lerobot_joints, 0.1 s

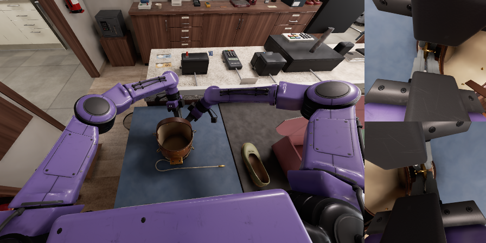R joints 104 39 55 98 -36 -47 -13, 500 -68 960, -4 56 -83, 84 -43 -33, 8. L joints 94 -2 59 48 -10 -99 -45, 519 -34 963, -41 -17 -89, -84 44 30, 8. Torso joints 826. Base. Head -6 56. Camera 121 -7 1530, 56 -6 -83, -10 -99 0
{"right_j1.pos": 103.8, "right_j2.pos": 38.6, "right_j3.pos": 54.8, "right_j4.pos": 97.8, "right_j5.pos": -35.7, "right_j6.pos": -47.3, "right_j7.pos": -13.1, "right_grip.pos": 9, "left_j1.pos": 94.2, "left_j2.pos": -2.5, "left_j3.pos": 59.5, "left_j4.pos": 47.7, "left_j5.pos": -10.2, "left_j6.pos": -99.3, "left_j7.pos": -45.1, "left_grip.pos": 9, "t1.pos": 826.0, "forward.pos": 0.0, "left.pos": 0.0, "turn_left.pos": 0.0, "pan.pos": -6.0, "tilt.pos": 55.9}

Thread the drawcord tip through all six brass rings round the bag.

{"right_j1.pos": 104.0, "right_j2.pos": 38.6, "right_j3.pos": 54.8, "right_j4.pos": 97.8, "right_j5.pos": -35.6, "right_j6.pos": -47.4, "right_j7.pos": -13.1, "right_grip.pos": 19, "left_j1.pos": 94.1, "left_j2.pos": -2.5, "left_j3.pos": 59.5, "left_j4.pos": 47.8, "left_j5.pos": -10.2, "left_j6.pos": -99.1, "left_j7.pos": -45.1, "left_grip.pos": 0, "t1.pos": 826.0, "forward.pos": 0.0, "left.pos": 0.0, "turn_left.pos": 0.0, "pan.pos": -6.0, "tilt.pos": 55.8}
